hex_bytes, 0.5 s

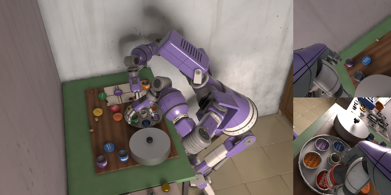R -112 1288 1457, -2 100 10, 14 10 -98, 45, tips 15 14 124, 23 75 125, 6 75 125, -10 43 56. L -80 1100 1098, 0 100 0, 98 0 18, 96, tips 15 12 123, 21 -106 124, 4 -106 125, -13 -107 122. Base. Camera 1396, -3 67 75, 100 5 0

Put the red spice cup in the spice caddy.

87A82B80080A7F679EAE3800800800800800800800800800800800800800800800800800800000800800800800800800800800800800800800800800800
